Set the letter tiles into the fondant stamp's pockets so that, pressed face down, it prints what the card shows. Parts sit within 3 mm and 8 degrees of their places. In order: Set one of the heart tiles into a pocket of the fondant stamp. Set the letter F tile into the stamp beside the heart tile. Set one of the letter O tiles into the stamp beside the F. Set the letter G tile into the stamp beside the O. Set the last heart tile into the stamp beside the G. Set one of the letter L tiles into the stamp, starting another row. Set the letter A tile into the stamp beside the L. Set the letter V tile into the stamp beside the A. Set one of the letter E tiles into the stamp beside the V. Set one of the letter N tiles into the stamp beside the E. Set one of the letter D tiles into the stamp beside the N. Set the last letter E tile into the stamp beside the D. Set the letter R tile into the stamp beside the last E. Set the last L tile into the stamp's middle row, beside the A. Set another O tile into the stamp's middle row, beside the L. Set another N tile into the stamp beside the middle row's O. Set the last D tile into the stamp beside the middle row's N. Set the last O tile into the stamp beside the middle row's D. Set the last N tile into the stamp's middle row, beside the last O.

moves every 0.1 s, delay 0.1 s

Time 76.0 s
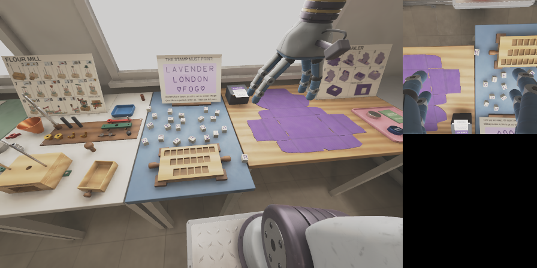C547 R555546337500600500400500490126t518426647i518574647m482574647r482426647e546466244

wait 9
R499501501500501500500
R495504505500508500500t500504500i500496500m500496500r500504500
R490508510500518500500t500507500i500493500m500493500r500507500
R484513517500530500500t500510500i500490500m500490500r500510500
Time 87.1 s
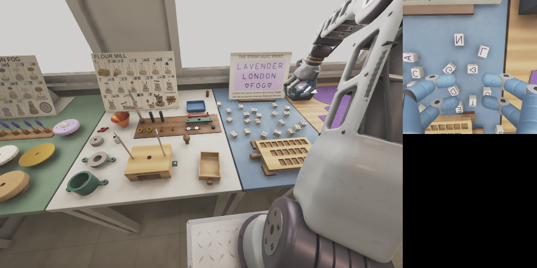C547 R621590406500600500600500506033t518475631i518524631m482524631r482476631e581496326

R509500501 B500509500
R508500501 B500508500
R508500501 B500508500
R508500501 B500507500
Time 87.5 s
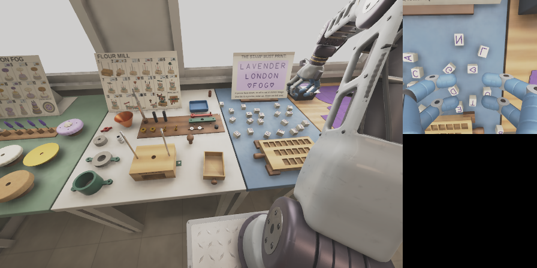C547 R625590406500600500600500505033t518475631i518524631m482524631r482476631e583498327

R507500501 B500507500
R506500500 B500507500
R505500501 B500506500
R505500501 B500505500
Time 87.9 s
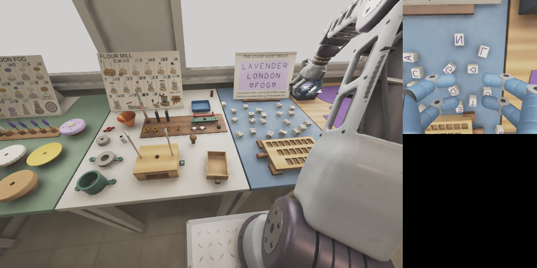C547 R627590407500600500600500506033t518475631i518524631m482524631r482476631e584499327

R505500500 B500505500
R504500500 B500504500
R504500501 B500503500
R503500501 B500503500
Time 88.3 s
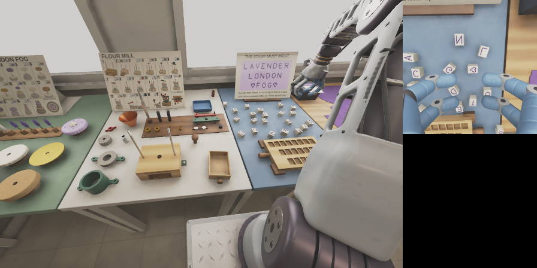C547 R629590407500600500600500505033t518475631i518524631m482524631r482476631e585500328

R502500500
B500502500
R501500500
R501500500
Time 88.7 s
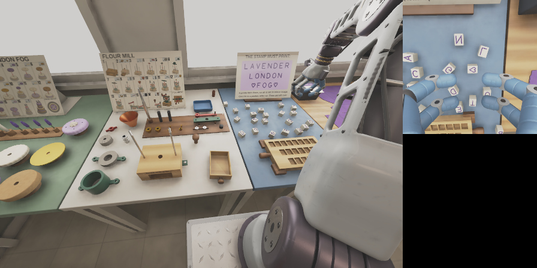C547 R630590407500600500600500505033t518475631i518524631m482524631r482476631e586500328

hold
R500500500
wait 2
Rm500497501r500503501
hold
Rm500497501r500503501
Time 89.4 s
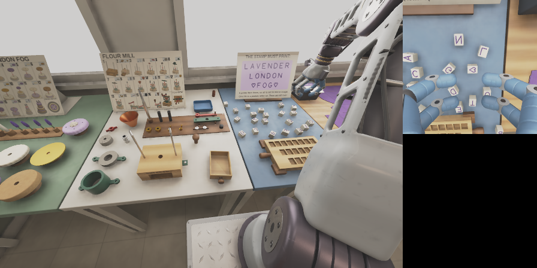C547 R631590407500600500600500505033t518475631i518524631m482524631r482476631e586500328

Rm500497501r500503501
Rm500497501r500503501
Rm500497501r500503501
Rm500497501r500503501
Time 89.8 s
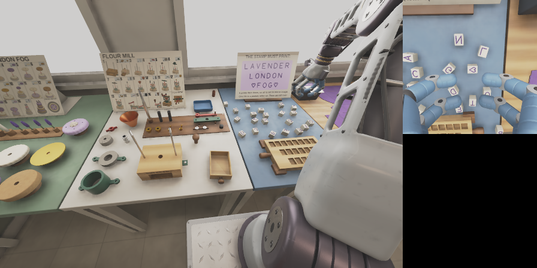C547 R631590407500600500600500505033t518475631i518524631m482520632r482480632e586500328

Rm500497501r500503501
Rm500497501r500503501
Rm500497501r500503501
Rm500497501r500503501
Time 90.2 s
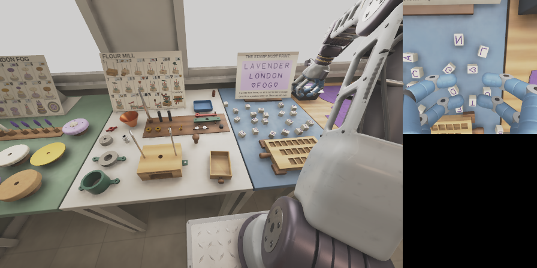C547 R631590407500600500600500505033t518475631i518524631m482517634r482483634e586500328

Rm500497501r500503501
Rm500498501r500502501
R500502500m500500501r500500501
R501504501m500501502r500499502
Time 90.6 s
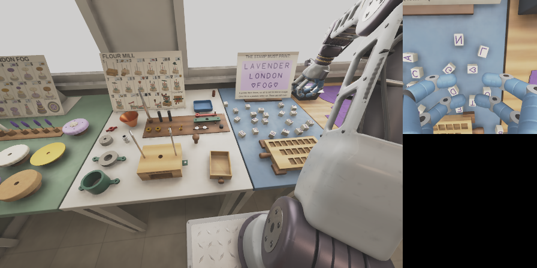C547 R631590407500600500600500505033t518475631i518524631m482514635r482486635e586500328

R501507501
R501509501
R501511501m500501502r500499502
R501512502m500501502r500499502
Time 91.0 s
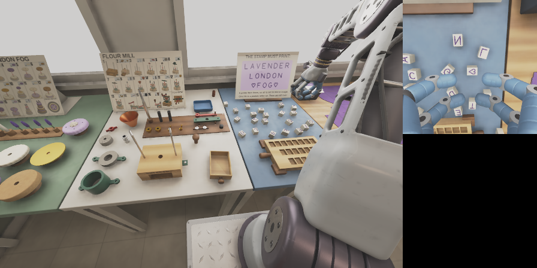C547 R631593407500600500600500506033t518475631i518524631m482515637r482485637e586502329

R501512502m500502502r500498502
R501511502m500502502r500498502
R502511501m500502502r500498502
R502511501m500502502r500498502
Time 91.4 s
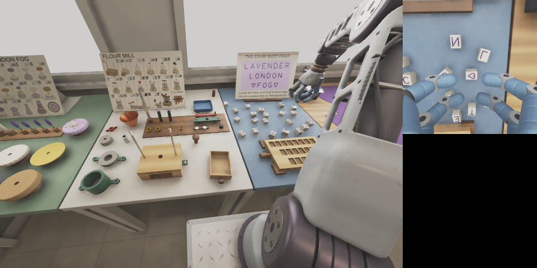C547 R631598408500600500600500506033t518475630i518524631m482517639r482483639e587504330

R501512501m500502502r500498502
R501512502m500502502r500498502
R501511502m500502502r500498502
R501510501m500502501r500498501
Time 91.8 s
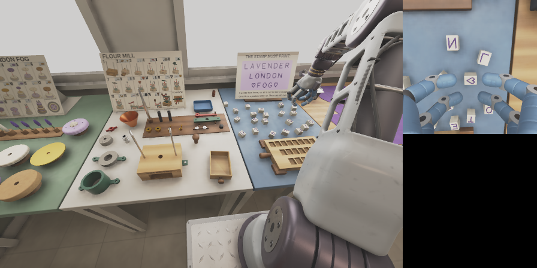C547 R632603409500600500600500506033t518475630i518524631m482520642r482480642e588506332

R501510501m500502501r500498501
R501510501m500503501r500498501
R501507501
R501504501m500502501r500498501
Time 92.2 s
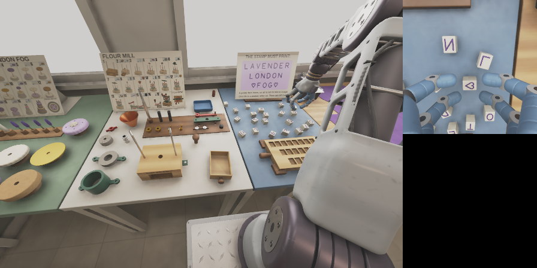C547 R632608409500600500600500506033t518475631i518524631m482522643r482478643e589508333

Rm500501501r500498501
Rm500501501r500498501
Rm500501501r500498501
Rm500501501r500498501
R499501500m500501501
R499507500500501500500m500502501r500498501
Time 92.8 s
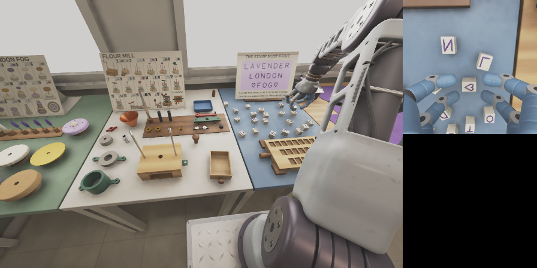C547 R633608409500600500600500506033t518475631i518524631m482525645r482475645e589509334

R499513500m500502501
R499515499m500502501r500499501
R500512499r500499501
R500508500m500501501r500499501
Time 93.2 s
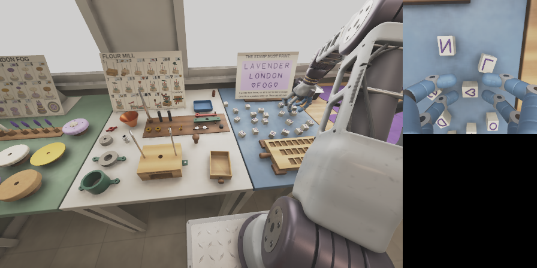C547 R632613409500600500600500505033t518475631i518524631m482527646r482473646e590510334

R500505500r500499501
hold
hold
hold
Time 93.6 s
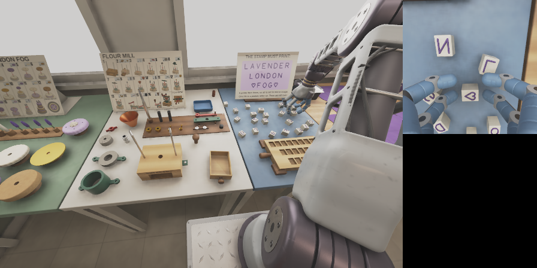C547 R632615409500600500600500505033t518475631i518524631m482528647r482472647e590511335

Rm500496501r500503501
hold
Rr500504500
Rm500495500r500505500
Rm500494499r500505500
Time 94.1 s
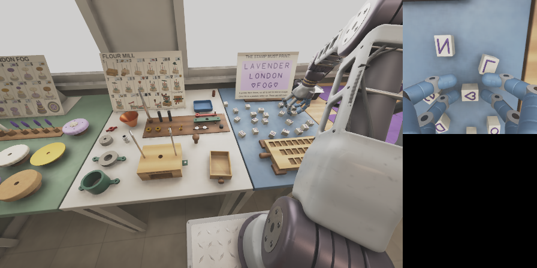C547 R632615409500600500600500505033t518475631i518524631m482524648r482475647e590511335

Rr500505500
Rm500496499r500505499
Rm500495499r500506499
Rm500494499r500507498
hold
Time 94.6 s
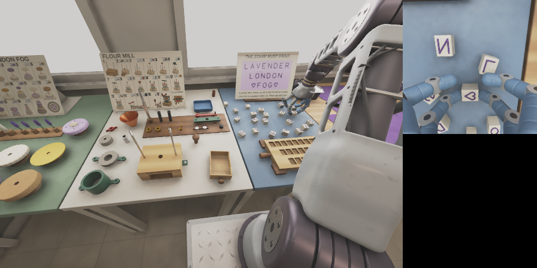C547 R632615409500600500600500505033t518475631i518524631m482520647r482479647e590511335

Rm500494498r500507498
Rm500493498
R500499500
R500490500
R500479499
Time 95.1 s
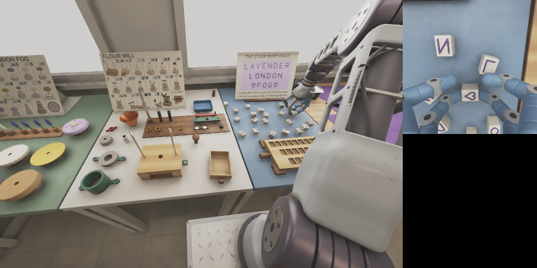C547 R632615409500600500600500505033t518475631i518524631m482520647r482480647e590511335

R497474489500494500500
R494475476500486500500
R491480460500476501500
R488489446499468501500
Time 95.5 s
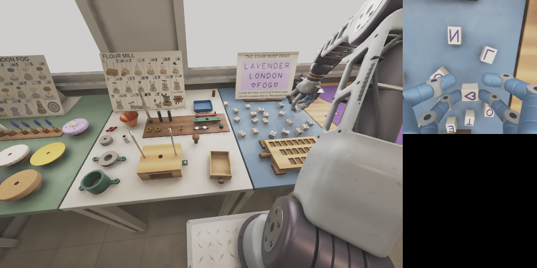C547 R631605404501600500599499515033t518475631i518524631m482520647r482480647e587503329

R486496438499463501500
R485499434499461501500
R486500431499461502500
R487499431498461503500
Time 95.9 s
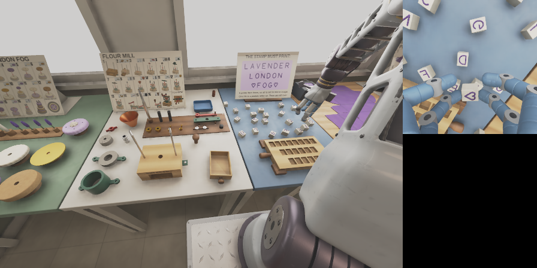C547 R625602378499600500578501563033t518475631i518524631m482520647r482480647e582487313

R488499431497460505500
R489500432497461506500
R491501437497464508500
R492502444497468508500
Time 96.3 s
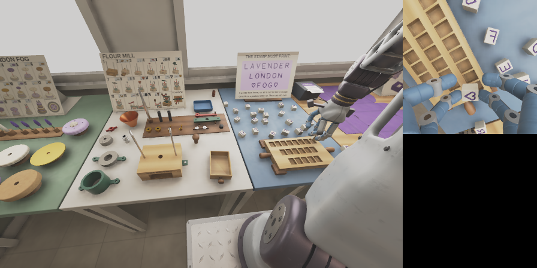C547 R619602348495600496529506596033t518475631i518524631m482520647r482480647e578476296

R495504459497476507500
R497504474498485505500
R499503488498492503500
hold
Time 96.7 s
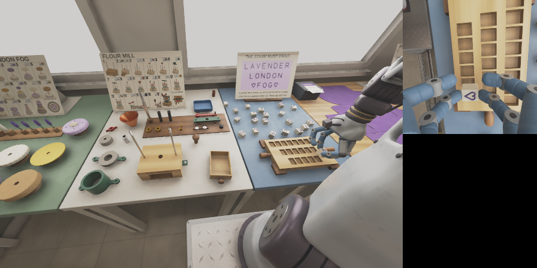C547 R616603329487599490492509599033t518475631i518524631m482520647r482480647e577474289

hold
hold
R500506501
R499511501
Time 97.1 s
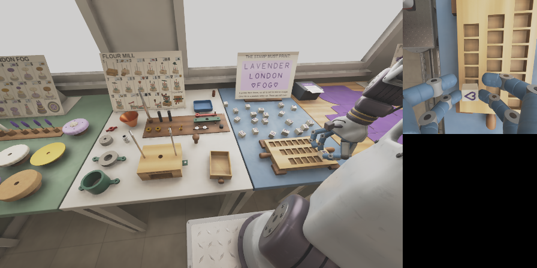C547 R616604328487598488489510599033t518475631i518524631m482520647r482480647e577474289

R499510500499500500500
R500506500
R501503502
R501501502
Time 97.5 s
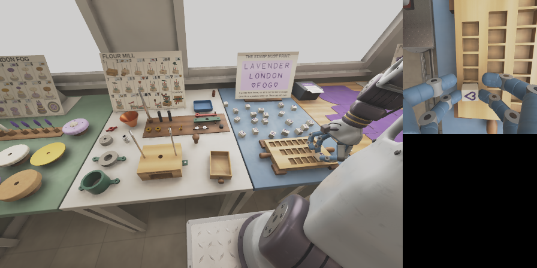C547 R616607328487598488489511599033t518475631i518524631m482520647r482480647e579475291

R501502501501500499500
R500503500503500497500
R498504498505500494500
R497505497507500492500
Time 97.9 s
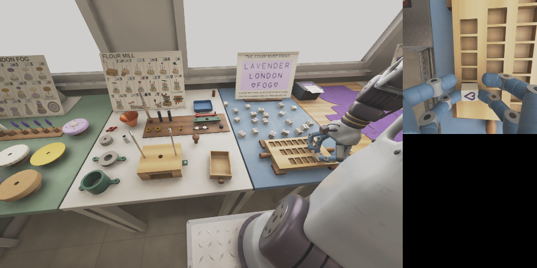C547 R616608329488599489489509599033t518475631i518524631m482519647r482479647e579475291

R497505498507500493500
R498505498506500495500
R499503499503500497500
hold
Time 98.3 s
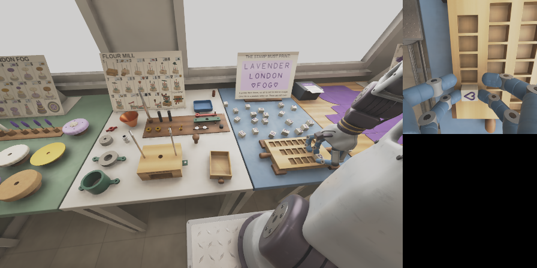C547 R615611328498600499490501599033t518475631i518524631m482519647r482479647e575473287

hold
hold
Rm500503499r500496500
hold
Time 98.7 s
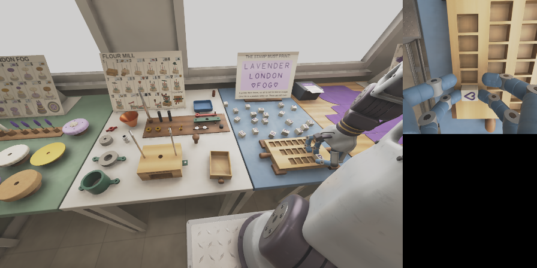C547 R615611328499600499490501599033t518475631i518524631m482519647r482479647e575473287

hold
Rm500505500r500496500
Rm500505500
Rm500505500r500497499
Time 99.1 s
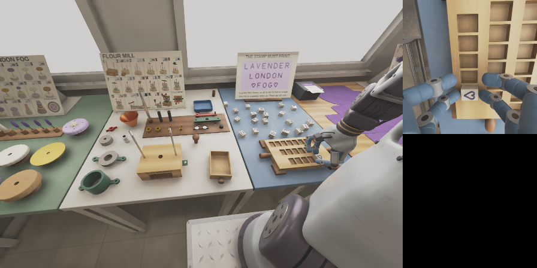C547 R615611328499600499490501599033t518475630i518524631m482522646r482475647e575473287

hold
hold
hold
R500491500
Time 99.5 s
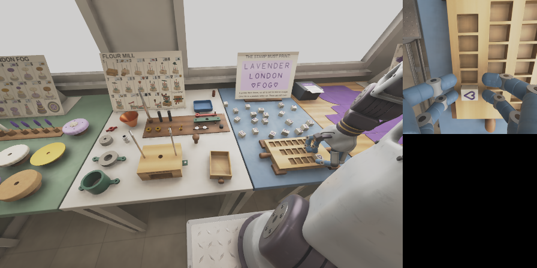C547 R615611328499600499490501599033t518475630i518524631m482527646r482472647e575473287

R499482501500499500500
R496483511500492500500
R491490525500484500500
R485496542501472500500
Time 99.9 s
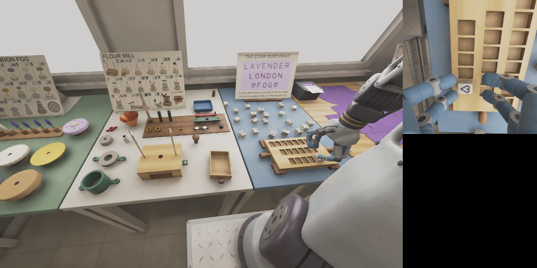C547 R614605332500600499482501598033t518475630i518524631m482527646r482472646e572471285

R481499555501463500500
R480504559500461500500
R482507555500464500500
R487510542501472500500
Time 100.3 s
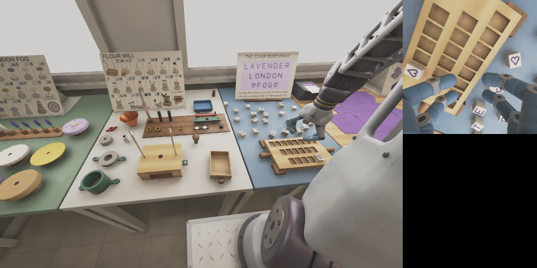C547 R606605355500600499434501575033t518475630i518524631m482527646r482472646e571475296

R492510527501482500500
R497506513501492500500
hold
hold
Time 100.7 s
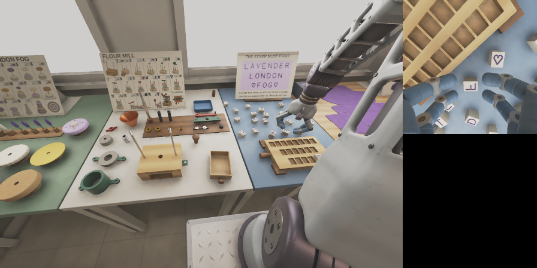C547 R603608365500600500419501558033t518475630i518524631m482527646r482472646e571479305

hold
R498507499
R497513499
R498514499
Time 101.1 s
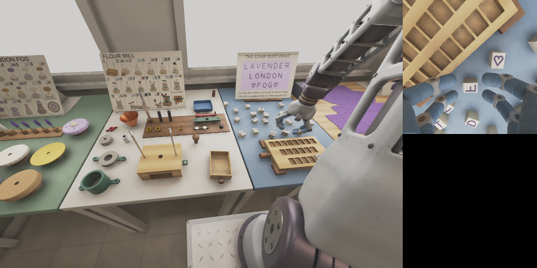C547 R603611365500600500419500559033t518475630i518524631m482527646r482472646e572479306

R499511499
R500508500
R500505500
hold
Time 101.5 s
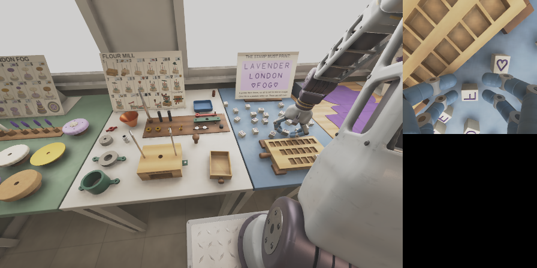C547 R602615364500600500419500559033t518475630i518524631m482527646r482472646e573481308

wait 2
Rm500497501r500503501
hold
Rr500504501
Rm500496500r500505500
Rm500496500r500505499
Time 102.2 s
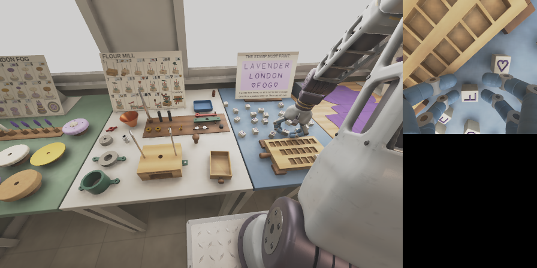C547 R602615364500600500419500559033t518475631i518524631m482525647r482475647e573481309

Rm500496500r500506499
Rm500496500
Rm500495500
Rr500505499
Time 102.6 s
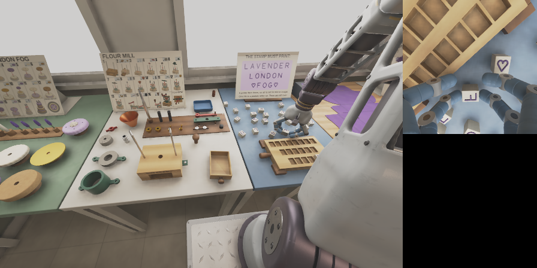C547 R602615364500600500419500559033t518475631i518524631m482522647r482480647e573481309

Rm500494499
Rm500493498
Rr500505499
R500499500
